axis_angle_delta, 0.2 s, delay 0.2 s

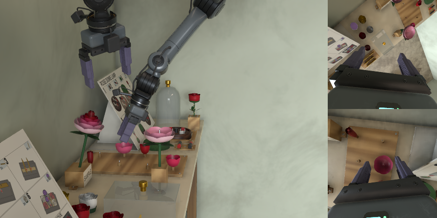R 425 -392 88, 42 14 -90, 31 -95 0, 70. L 351 106 382, 0 -32 -95, -72 -66 23, 94. Base. Camera 65 1270 565, 12 -97 -22, -99 -13 0

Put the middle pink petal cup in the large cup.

right position: 0.0 0.1 -0.6; rotation: -0.82 -0.13 -0.56 0.1
left position: 0.0 0.0 0.0
base: 0.0 0.0 0.0
